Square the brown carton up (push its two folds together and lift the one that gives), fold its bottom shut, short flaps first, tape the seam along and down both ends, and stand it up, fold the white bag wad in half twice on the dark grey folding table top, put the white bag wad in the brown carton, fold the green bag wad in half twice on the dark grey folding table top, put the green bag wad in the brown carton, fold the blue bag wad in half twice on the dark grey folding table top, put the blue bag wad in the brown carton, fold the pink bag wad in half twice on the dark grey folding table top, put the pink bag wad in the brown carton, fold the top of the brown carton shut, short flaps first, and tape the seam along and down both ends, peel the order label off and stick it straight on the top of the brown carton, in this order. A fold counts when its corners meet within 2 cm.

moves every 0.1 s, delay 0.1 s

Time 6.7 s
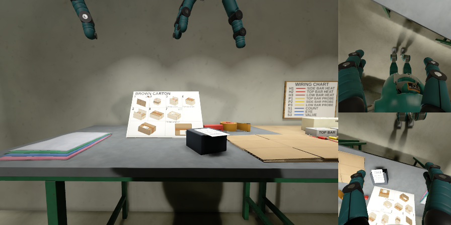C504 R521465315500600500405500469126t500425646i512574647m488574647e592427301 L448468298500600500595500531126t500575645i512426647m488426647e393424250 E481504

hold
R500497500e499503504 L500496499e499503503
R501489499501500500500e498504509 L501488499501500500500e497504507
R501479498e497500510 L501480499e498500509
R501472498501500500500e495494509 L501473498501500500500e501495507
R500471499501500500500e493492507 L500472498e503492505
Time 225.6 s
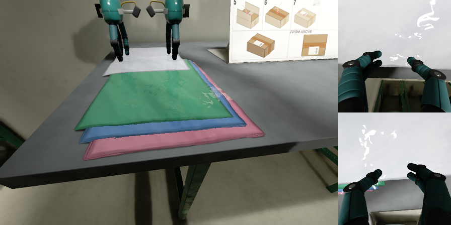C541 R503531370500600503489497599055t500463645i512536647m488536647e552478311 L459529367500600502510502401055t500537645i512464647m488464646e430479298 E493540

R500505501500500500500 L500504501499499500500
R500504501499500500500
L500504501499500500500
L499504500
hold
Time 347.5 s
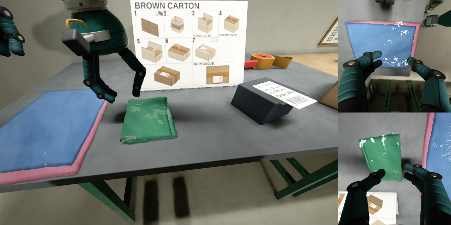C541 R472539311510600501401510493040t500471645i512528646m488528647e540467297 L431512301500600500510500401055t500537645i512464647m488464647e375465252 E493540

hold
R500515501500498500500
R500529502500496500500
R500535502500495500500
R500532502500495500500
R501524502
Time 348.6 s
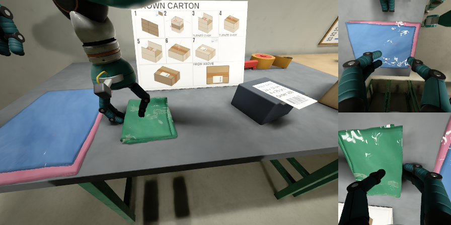C541 R472556312509600501401509486039t500471645i512527646m488528646e537478295 L431512301500600500510500401055t500537645i512464647m488464647e375465252 E493540

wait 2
Rt500500501i500502501
R501503500500500500500t500501501i500500501m500500501
Rt500504501i500496501m500496501
R503502501t500506500
Rt500506499i500496500m500495500
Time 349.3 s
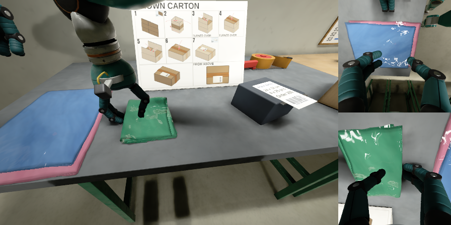C541 R472557312508600501401508486037t500472646i512526646m488526646e538478295 L431513301500600500510500401055t500537645i512464647m488464647e375465252 E493540

R504503501t500506499i500495500m500495500
Rt500506500i500495500m500495500
R503502500i500495500m500495500
R503502500t500505500i500495500m500495500
R503503500t500505500i500495500m500495500
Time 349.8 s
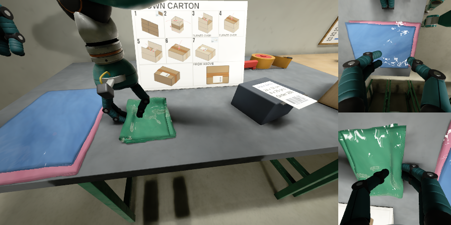C541 R473557313509600501401509486023t500480646i512520647m488520647e539478296 L431512301500600500510500401055t500537645i512464647m488464647e375465252 E493540

R503503500t500505500i500495500m500495500
Rt500505500i500495500m500495500
R503503500t500506500i500494500m500494500
R503503500t500506500i500494500m500494500
R503503500t500501499i500493499m500493499
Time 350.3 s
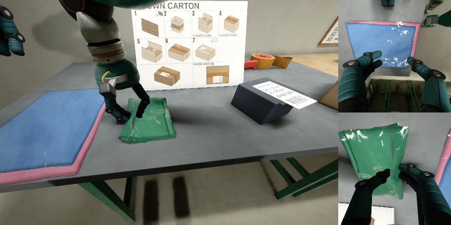C541 R474557313509600501401509486013t500485646i512515647m488515647e540478296 L431512301500600500510500401055t500537645i512464647m488464647e375465252 E493540

R504503500i500492499m500492499
Rt500499500i500492499m500492499
R503502501i500493499m500493499
R503503501i500492499m500492499
R504503500t500501500i500492499m500492499
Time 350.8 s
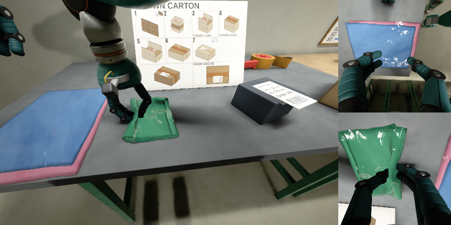C541 R475556313509600501401509486008t500484646i512510648m488509648e541478296 L431512301500600500510500401055t500537645i512464647m488464647e375465252 E493540

Ri500492499m500492499
R503503500t500509497i500492496m500492496
R503503501t500520491i500485492m500485492
R504503501t500529486i500479488m500478488
R503503500t500528485i500479488m500479488
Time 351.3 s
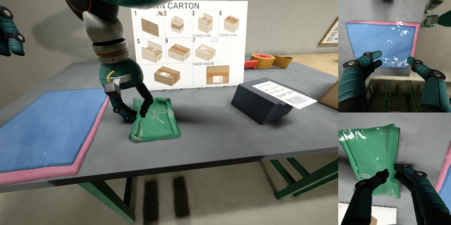C541 R476556313509600501401509486002t500485646i512504647m488504647e542478296 L431512301500600500510500401055t500537645i512464647m488464647e375465252 E493540

Rt500526486
hold
Rt500524487
hold
hold
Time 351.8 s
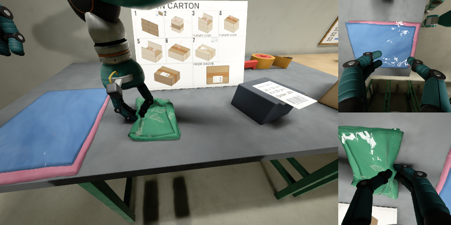C541 R477557313509600501401509486000t500489644i512504647m488503646e542478296 L431512301500600500510500401055t500537645i512464647m488464647e375465252 E493540

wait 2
R500499500
R502492500
R503485500
R504475500500503501500
R505467500501506502500
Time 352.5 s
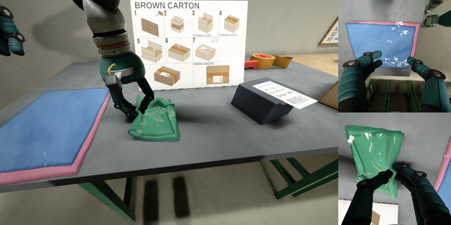C541 R478552313509600501401509486000t500489644i512503646m488503646e544476297 L431512301500600500510500401055t500537645i512464647m488464647e375465252 E493540

R506460501501509502500
R506457501501512502500
R506455500501513502500e513473503
R506455500501513503500e513473502
R508455500501513503500e514475500
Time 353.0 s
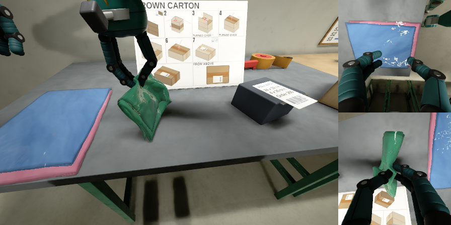C541 R481529313505600503400505506000t500490644i512503646m488503646e551464299 L431512301500600500510500401055t500537645i512464647m488464647e375465252 E493540

R510455500501513502500e515476499
R514455499501515502500e518475499
R518455498501517503500e523475498
R523453497501519504500e528474495
R526452496502520504500
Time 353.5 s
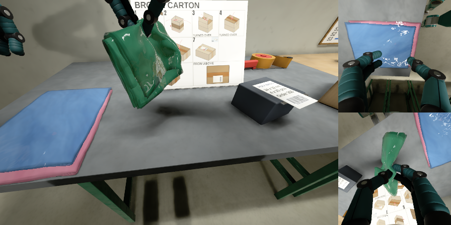C541 R487507313501600504405499531000t500490644i512503646m488503646e561450298 L431512301500600500510500401055t500537645i512464647m488464647e375465252 E493540

R528453495502521504500
R529456496501521504500
R532461498501520504500
R536468499501518503500
R539477500501514502500
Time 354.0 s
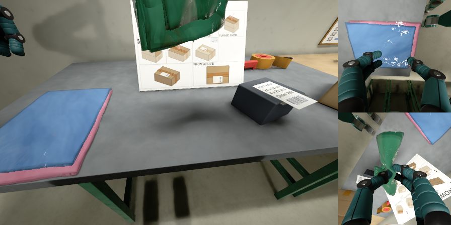C541 R504481311495599509426490567000t500490644i512503646m488503646e579438293 L431513301500600500510500401055t500537645i512464647m488464647e375465252 E493540

R541486502501509502500
R545494504500507501500e539498482
R547498505500507501500
R548499505501507501500
R548500505501506501500
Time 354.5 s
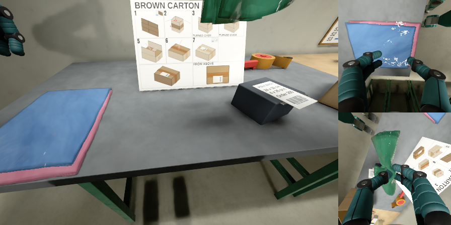C541 R528475313493599512439486578000t500490644i512503646m488503646e599436283 L431512301500600500510500401055t500537645i512464647m488464647e375465252 E493540

R548500505500506501500
R548500506500507501500
R548500506500507501500
R548501505501507501500
R549500505501507500500e524500469
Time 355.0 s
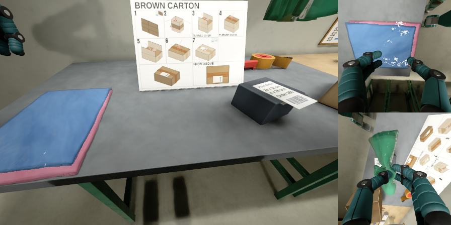C541 R555475315492599514450484585000t500490644i512503646m488503646e618438268 L431512301500600500510500401055t500537645i512464647m488464647e375465252 E493540

R545500505501506500500e519498471
R527500503
R509500501500501500500
hold
hold
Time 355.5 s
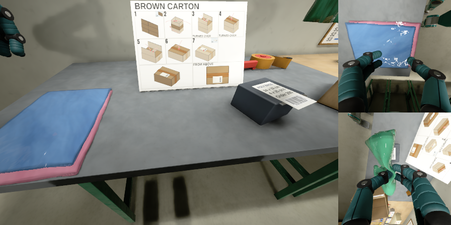C541 R570476317492598516456482588000t500490644i512503646m488503646e626439256 L431513301500600500510500401055t500537645i512464647m488464647e375466252 E493540

R500499500
hold
hold
R500499500
hold
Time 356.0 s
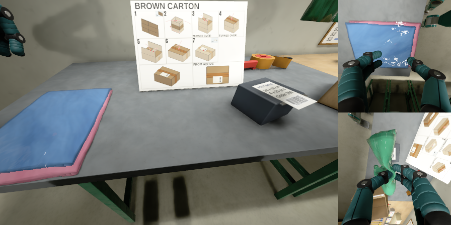C541 R570476317492598516456483588000t500490644i512503646m488503646e626439257 L431513301500600500510500401055t500537645i512464647m488464647e375465252 E493540

hold
hold
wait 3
B500497500
B500494500
B500490500
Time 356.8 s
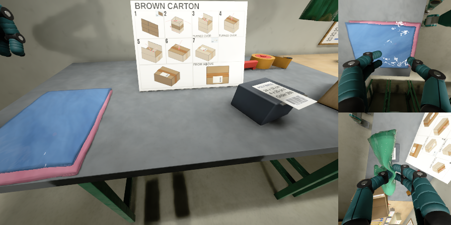C541 R570475317492598516456483588000t500490644i512503646m488503646e626439257 L431513301500600500510500401055t500537645i512464647m488464647e376465252 E493540

B500487500
B500484500
B500480500
B500477500
B500475500
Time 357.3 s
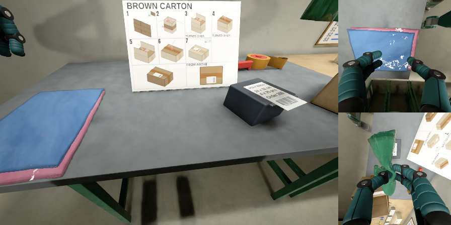C541 R570475317492598516456483588000t500490644i512503646m488503646e626439257 L431513301500600500510500401055t500537645i512464647m488464647e376465252 E493540

B500472500
B500469500
B500467500
B500466500
B500464500
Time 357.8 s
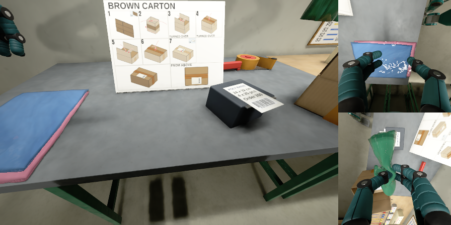C541 R570475317492598516456483588000t500490644i512503646m488503646e626439257 L431513301500600500510500401055t500537645i512464647m488464647e375465252 E493540

R500500500 B500463500
B500462499
B500462499
B500461500
B500461500
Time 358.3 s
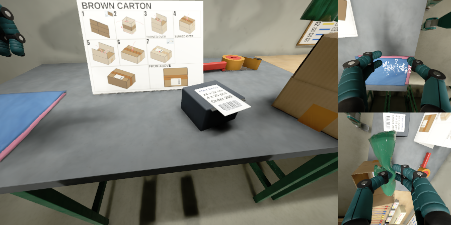C541 R570475317492598516456483588000t500490644i512503646m488503646e626439256 L431513301500600500510500401055t500537645i512464647m488464647e375465252 E493540

B500461500
B500462500
B500463500
B500465500
B500467500
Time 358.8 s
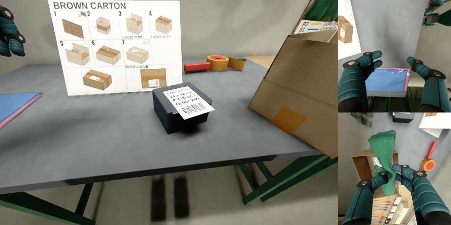C541 R570476317492598516456483588000t500490644i512503646m488503646e626439256 L431513301500600500510500401055t500537645i512464647m488464647e375465252 E493540

B500468500
B500470500
B500473500
B499476500
B499478500
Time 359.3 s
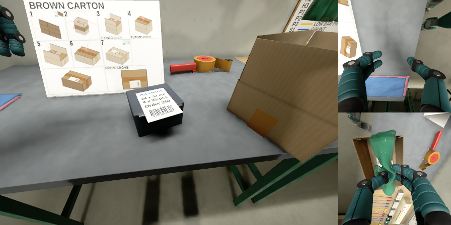C541 R570476317492598516456483588000t500490644i512503646m488503646e626439256 L431513301500600500510500401055t500537645i512464647m488464647e375465252 E493540

B500481500
B500485500
B500488500
B500491500
B500495500
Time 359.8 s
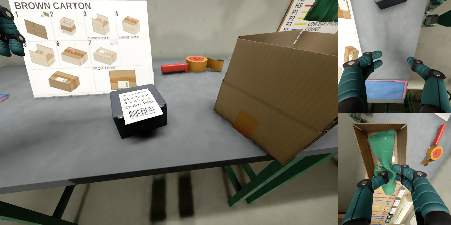C541 R570476317492598516456483588000t500490644i512503646m488503646e626439256 L431513301500600500510500401055t500537645i512464647m488464647e375465252 E493540

hold
hold
hold
hold
hold
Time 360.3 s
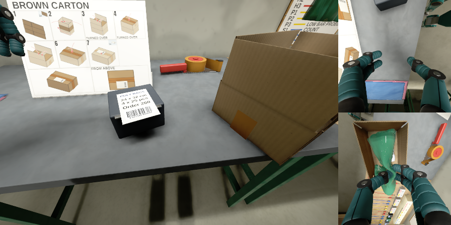C541 R570475317492598516456483588000t500490644i512503646m488503646e626439256 L431513301500600500510500401055t500537645i512464647m488464647e376465252 E493540

hold
hold
hold
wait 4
R500515499497500499500
R501530499495500497500
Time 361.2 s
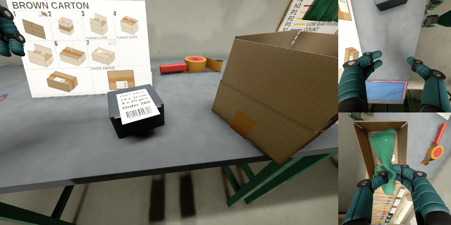C541 R570475317492598516456483588000t500490644i512503646m488503646e626439256 L431513301500600500510500401055t500537645i512464647m488464647e375465252 E493540

R501537499494500497500
R501536499494500497500
R502536499494501497500
R501536499494501497500
R501538499494500497500
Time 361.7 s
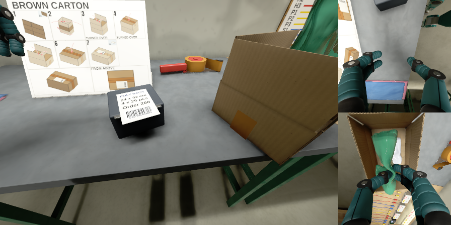C541 R571494316498600505456495590000t500490644i512503646m488503646e625444260 L431513301500600500510500401055t500537645i512464647m488464647e375465252 E493540

R502539498493500496500
R502542497492500496500e494511512
R502543497492500496500e492513514
R501540498492500496500
R501537498492500496500
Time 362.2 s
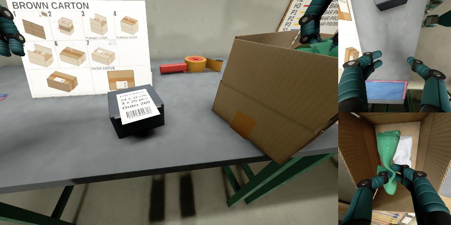C541 R572516314504600491456510589000t500490644i512503646m488503646e623451267 L431513301500600500510500401055t500537645i512464647m488464647e375465252 E493540

R499528501495500497500
R498521504497500498500
R497517506
R497516507501500500500
R497516507502500501500
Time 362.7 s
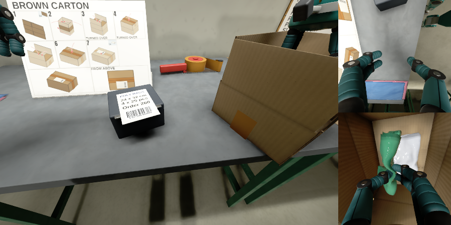C541 R571531315509598482457520588000t500490644i512503646m488503646e618459273 L431513301500600500510500401055t500537645i512464647m488464647e375466252 E493540

R497517507503500501500
R497517506504500502500
R496515506505500503500
R497515506506500503500
R497515505506500503500
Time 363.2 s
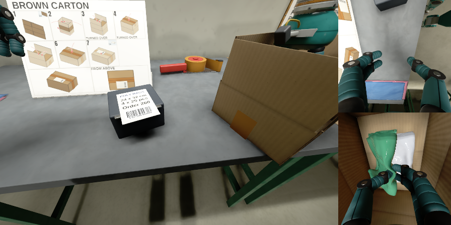C541 R569540319506599487456514589000t500490644i512503646m488503646e618463274 L431513301500600500510500401055t500537645i512464647m488464647e375466252 E493540

R498513503506500503500
R499512503505500503500
R499511503505500502500
R499511502504500502500t500522488
Rt500515492i500489493m500489493
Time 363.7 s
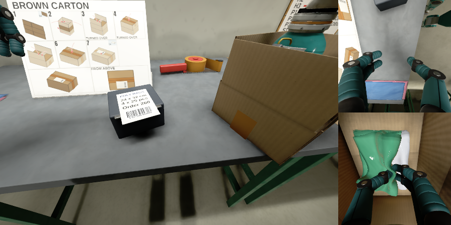C541 R568547321501600498456503590000t500490644i512503646m488503646e619466273 L431513301500600500510500401055t500537645i512464647m488464647e375466252 E493540

R500502500501500501500t500500498i500505498m500505498
R500500500t500489501i500517500m500517500
R501500499t500487502i500518501m500518501
R501499499t500488502i500515501m500515501
R500499499t500495501i500506501m500506501
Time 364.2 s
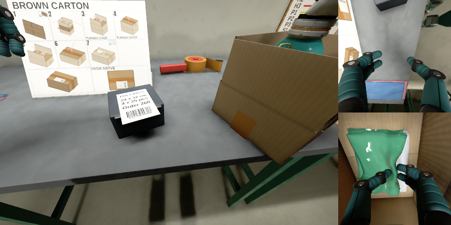C541 R568549321500600500456500590016t500482645i512516646m488516646e620466272 L431513301500600500510500401055t500537645i512464647m488464647e375466252 E493540

R500499499i500501500m500501500
R500497498
R501487497t500501500
R502476497e504484495
R503468496t500504499i500497499m500497499
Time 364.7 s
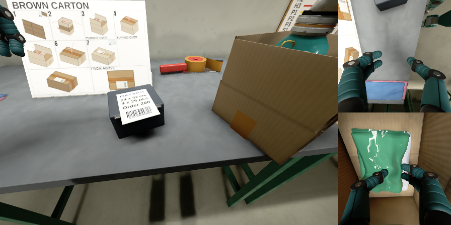C541 R568546320500600500456500590027t500477645i512522646m488522647e621465271 L431513301500600500510500401055t500537645i512464647m488464647e375466252 E493540

R503463495501500500500t500501500i500498500m500499500
R504457494502500501500t500504499i500497499m500497499
R505451493503500502500t500499501i500500501m500500501
R505448493503500502500
R505448493503500502500
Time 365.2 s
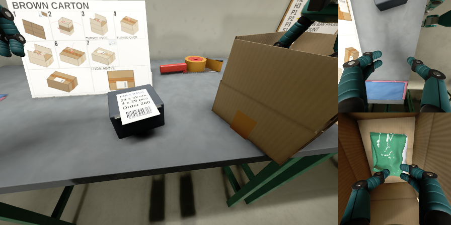C541 R570525318498600503456496590021t500481645i512519646m488519646e625454264 L431513301500600500510500401055t500537645i512464647m488464647e375466252 E493540

R505448493503500502500
R505451494503500501500
R503470496502500501500
hold
R500500500
